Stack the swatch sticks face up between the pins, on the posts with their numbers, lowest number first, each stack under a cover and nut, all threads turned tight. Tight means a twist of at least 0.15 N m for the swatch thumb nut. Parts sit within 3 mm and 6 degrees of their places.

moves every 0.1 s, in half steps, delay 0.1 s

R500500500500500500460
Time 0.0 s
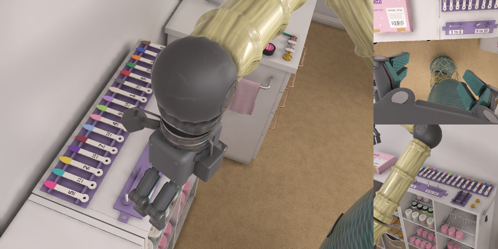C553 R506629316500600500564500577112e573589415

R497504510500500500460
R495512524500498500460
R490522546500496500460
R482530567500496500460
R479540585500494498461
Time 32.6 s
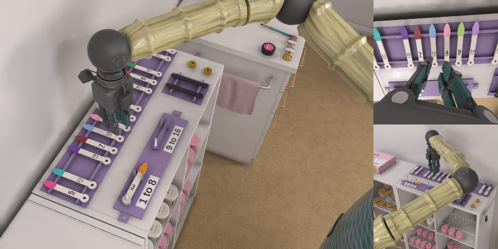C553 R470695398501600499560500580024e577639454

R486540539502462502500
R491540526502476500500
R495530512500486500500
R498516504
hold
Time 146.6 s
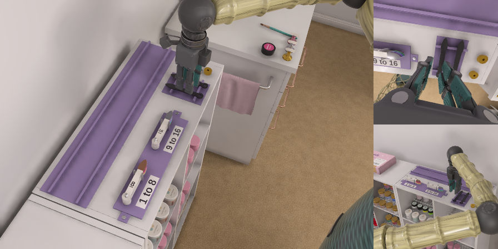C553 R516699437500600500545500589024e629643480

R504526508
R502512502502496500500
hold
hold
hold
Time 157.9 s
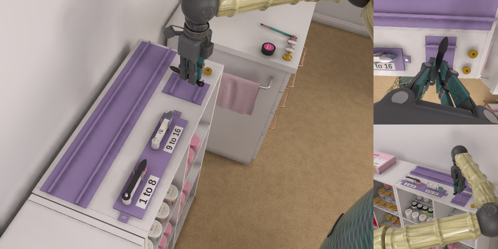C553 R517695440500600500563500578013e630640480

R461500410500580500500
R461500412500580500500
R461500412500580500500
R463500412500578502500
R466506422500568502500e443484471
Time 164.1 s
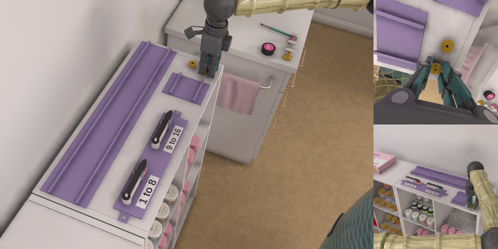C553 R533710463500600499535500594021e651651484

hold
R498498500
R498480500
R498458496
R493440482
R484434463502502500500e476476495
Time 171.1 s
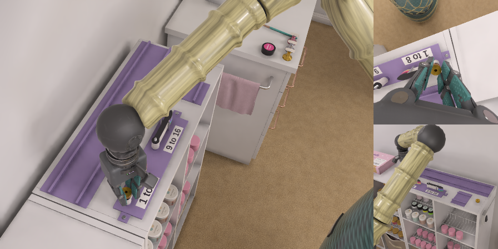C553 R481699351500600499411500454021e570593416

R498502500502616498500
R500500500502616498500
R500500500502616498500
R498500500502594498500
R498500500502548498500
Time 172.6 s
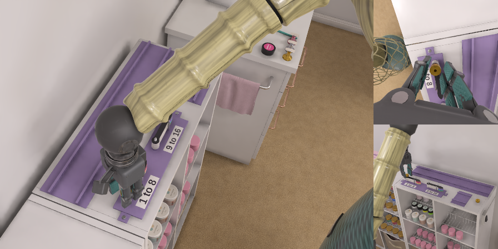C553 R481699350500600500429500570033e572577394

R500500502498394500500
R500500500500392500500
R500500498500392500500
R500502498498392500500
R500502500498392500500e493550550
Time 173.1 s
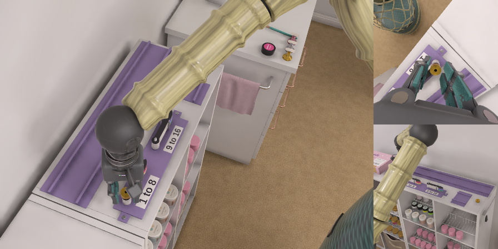C553 R481699351500600500402500480033e570590412

R500500500500392500500
R502500498500392500500
R500500500498392500500
R500502502498392500500
R500500500500392500500
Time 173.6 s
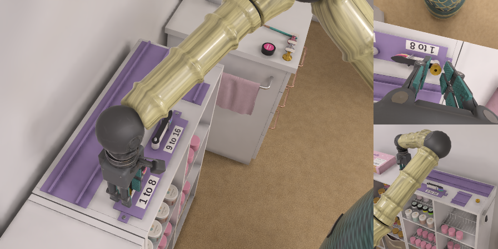C553 R481699351501600500467500406033e568604425

R500500498500390500500
R500500498500392500500
R500502500498396500500
R502500500498396500500
R502500498500396500500
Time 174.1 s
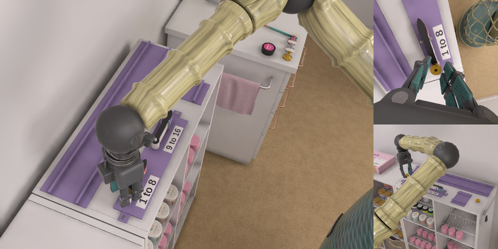C553 R481699351500600500563500423033e566617432

R500500498500396500500
R500500498500396500500
R500502500500398500500
R500500500500396500500
R500500500498396500500
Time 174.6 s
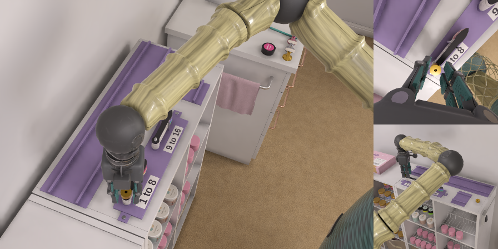C553 R481699351500600500599500510033e564627436

R500500500498396500500
R500500500500396500500
R502500500500398500500
R500500498500398500500
R500500500500414500500
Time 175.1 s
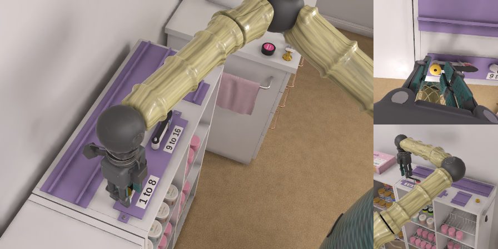C553 R481699351500600500546500589033e563635439

R500502500500438500500
R500500498500462500500
R500500498500480500467
R500500500
hold
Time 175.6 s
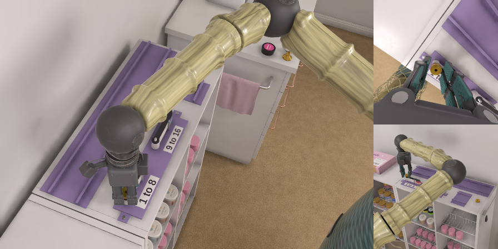C553 R481699351500600500495500600031e562639439

hold
hold
hold
R500500500500544500500
R500500500500588500500
R500500500502602500500e504476496
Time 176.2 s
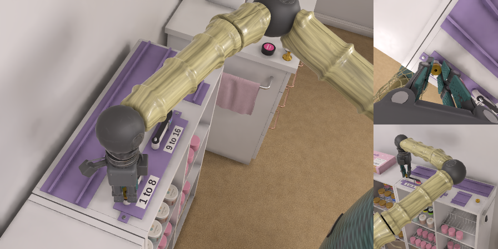C553 R481699351500600500508500600021e562638439

R500500500502604500500
R500500500500604500500
R500498500500604500500
R500498500502604500500
R500498500502604500500
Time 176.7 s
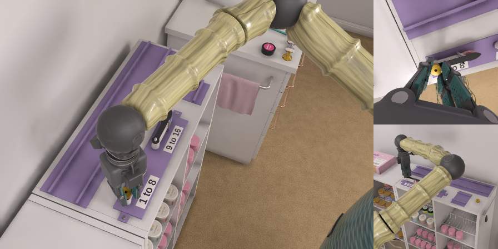C553 R481699351500600499587500549021e564630438

R500498500500604498500
R500498500500604498500
R500498500502604500500e505466486
R500498500502604500500
R500498500502590498500
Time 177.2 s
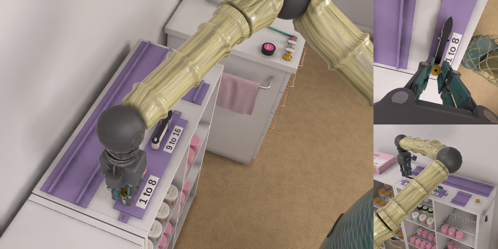C553 R481699351500600500589500454021e565621434

R500498500502564500500
R500498500500544500500
R500498500500536500500
R500498500500534500500
R500498500500534500500
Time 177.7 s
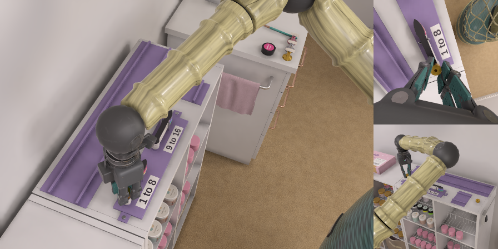C553 R481699351500600500547500412021e566614431

R500498500500544500500
R500498500500572500500
R500498500500596500500
R500498500502608498500
R500498500502610498500
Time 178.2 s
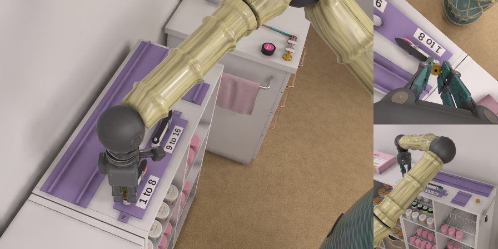C553 R481699351500600500491500400021e567607427

R500498500502608500500
R500498500502608500500
R500498500502610500500
R500498500502610500500
R500498500502608498500
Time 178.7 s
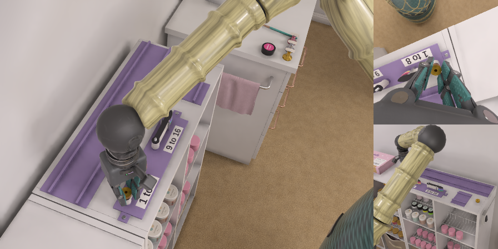C553 R481699351500600499409500458021e570594417

R500498500502608498500
R500498500502610498500
R498498500502596498500
R498496500502554498500
hold
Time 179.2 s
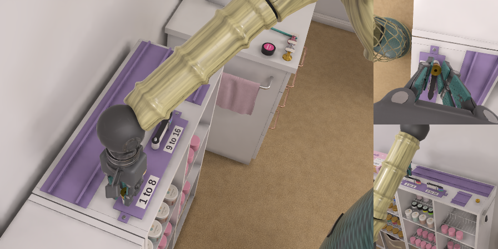C553 R481699351500600499416500554021e572581401

hold
R500500500500500500500
hold
hold
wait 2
R500500500500500500512
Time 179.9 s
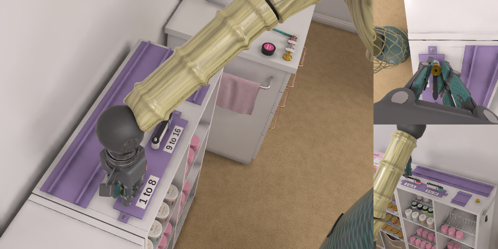C553 R481699351500600500420501560021e572580399

hold
hold
hold
R500498500500474500500
R500498500500428500500
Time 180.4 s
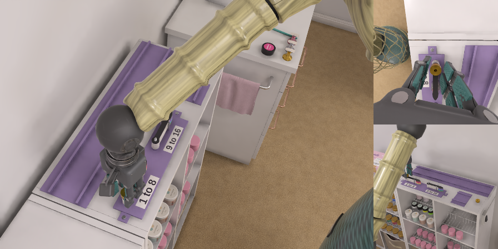C553 R481699351500600500419500558033e572580399

R500498500500400500500
R500500500500392500500
R500500498500392500500
R500500500500392500500
R500500500498390500500
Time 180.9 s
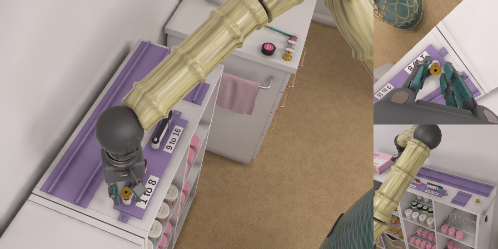C553 R481699350501600500405501468033e570591414

R500500500498390500500
R500500500500392500500
R500500500500392500500
R500500498498392500500
R500500500498392500500
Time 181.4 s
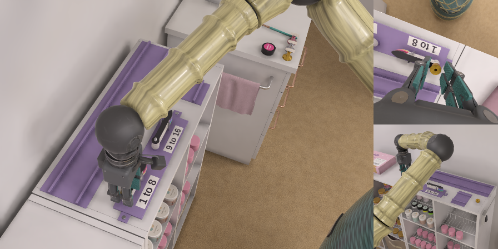C553 R481699351500600500480500402033e567606426

R502500500500392500500
R502500498500394500500
R500500498498396500500
R500502500498396500500
R500502502500396500500
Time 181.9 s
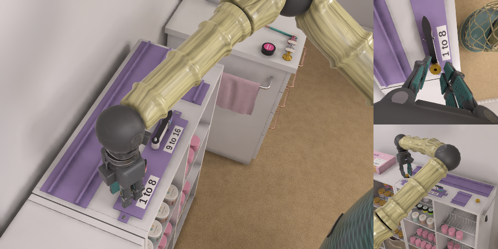C553 R481699351501600500572499431033e565618433

R500500498500396500500
R500500498500396500500
R500500500500396500500
R500500500498396500500
R502500498498398500500
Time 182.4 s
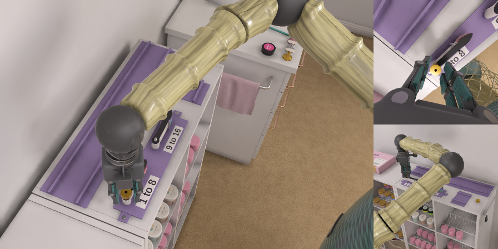C553 R481699351500600500597500523033e564628437

R500500498500398502500
R500500500500396500500
R500498500500396500500
R500500500500396500500
R502500500500398500500
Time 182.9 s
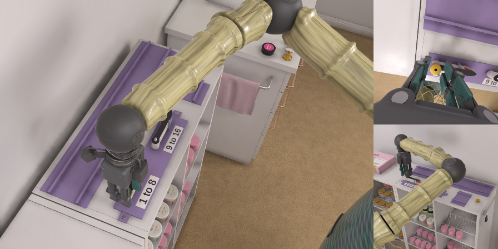C553 R481698351500600500535500594033e563636439

R500500500500414500500
R500500500500436500500
R500500498500462500500
R500500500500482500467
R500500500500492500500
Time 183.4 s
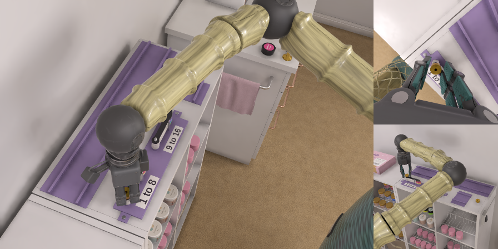C553 R481699351500600500474500597033e562640440

hold
hold
hold
hold
R502498500500544500500e502494500
R502498500500588500500
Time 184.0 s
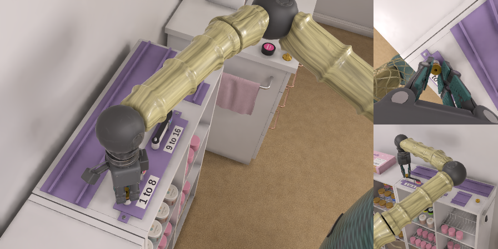C553 R481699351500600500476500597021e562641440

R500498500500602500500
R500498500502604500500
R500498500502604500500e502476494
R500498500500604500500
R500498500500604500500
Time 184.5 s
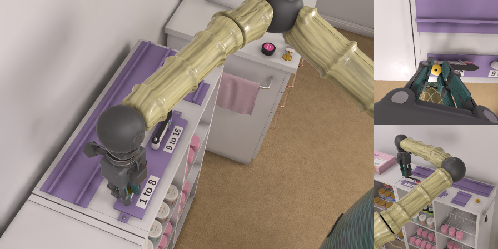C553 R481699351500600500566500575021e563635439

R500498500502604498500
R500498500502604498500
R500498500502602500500
R500498500502602500500
R500498500502602500500
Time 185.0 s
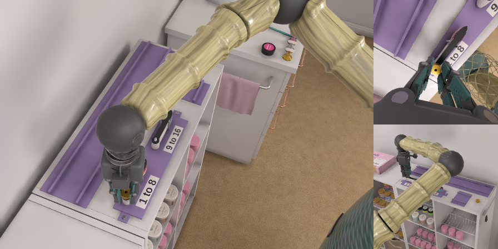C553 R481699351500600500599500486021e564626436

R500498500502604500500
R500498500500604498500
R500498500500602498500
R500498500502604500500
R500498500502606500500
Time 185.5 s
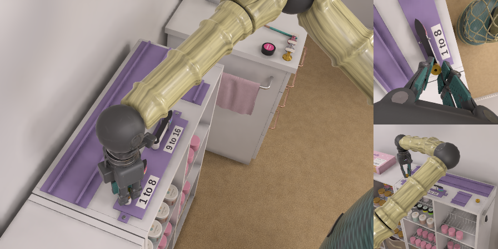C553 R481699351500600499544499410021e566616432

R500498500502608498500
R500498500502608498500
R500498500502608500500
R500498500502608500500
R500496500502608500500
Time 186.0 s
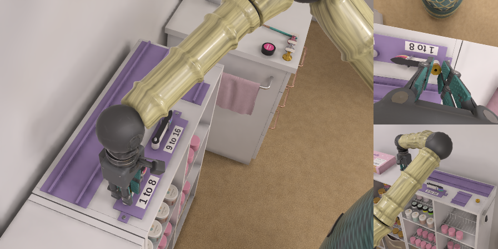C553 R481699351500600499445500416021e568603425

R500496500502610500500
R500496500502612498500
R500496500502614498500
R500496500502614498500
R500496500502612498500
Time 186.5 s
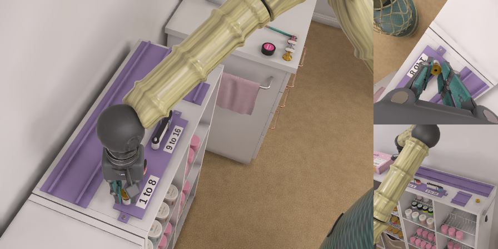C553 R481699351500600499400500507021e570589413

R498496500504594498500
R498496500502552500500
hold
hold
R500500500500500500500
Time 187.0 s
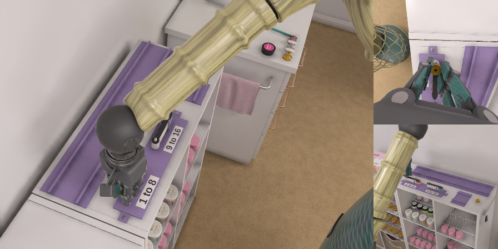C553 R481699351500600500419501558021e572581401

hold
hold
hold
R500500500500498500512
hold
R500500500500500500500
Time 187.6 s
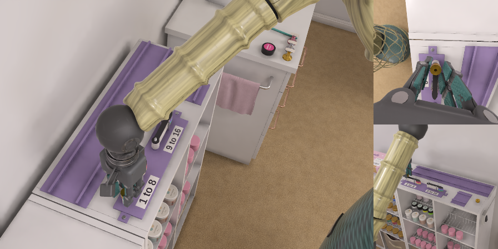C553 R481699351500600500419500558033e572581401

hold
hold
R500498500500470500500
R500496498500426500500
R500498500500398500500
R500500500500390500500
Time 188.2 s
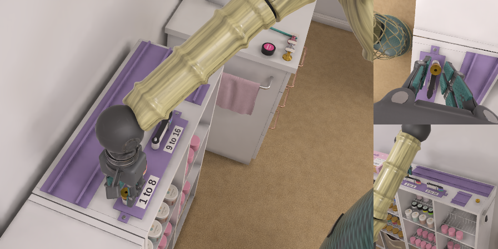C553 R481698350500600500406500535033e571584406

R500500500500392500500
R500500498498392500500
R500500500498390500500
R500502500500390500500
R500502500500392500500
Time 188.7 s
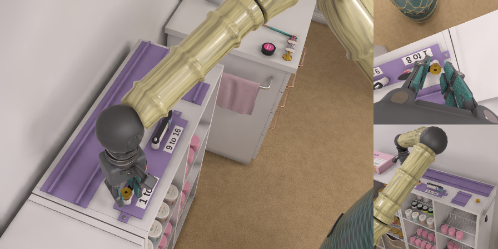C553 R481698351500600500422500437033e568599421

R502500498498392500500
R500500500498392500500
R500500500500394500500
R500500498500396500500
R500500498500396500500
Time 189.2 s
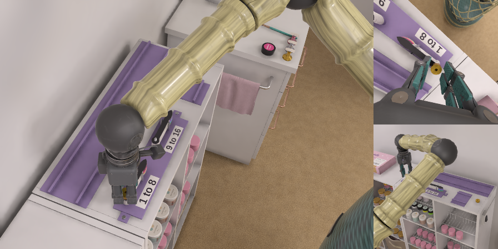C553 R481698351500600500514500401033e566612430

R500500500498396500500
R500500500498396500500
R500502500500396500500
R502500498500396500500
R502500498500396500500
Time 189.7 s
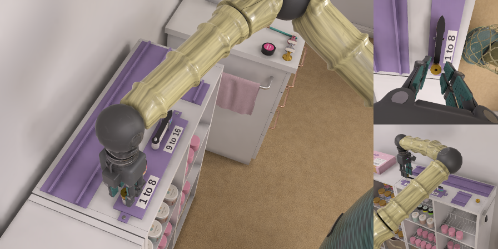C553 R481699351500600500590500457033e564623435

R500502500500396500500
R500500500500396500500
R500500500500398500500
R500498498498396500500
R500500500500396500500
